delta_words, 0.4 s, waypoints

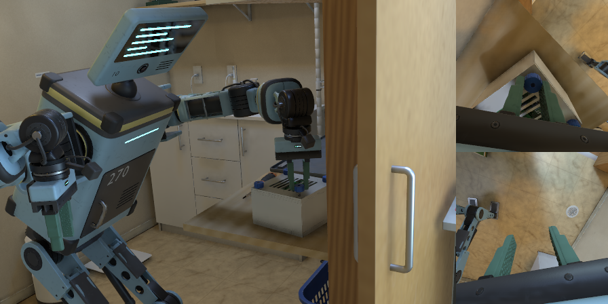R -341 370 851, 0 100 0, 0 0 -100, 50. L 150 407 1166, 0 100 1, -100 0 6, 24. Base. Camera 542, -2 26 97, 100 7 0

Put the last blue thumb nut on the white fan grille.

R right 0 L down 5 close 24
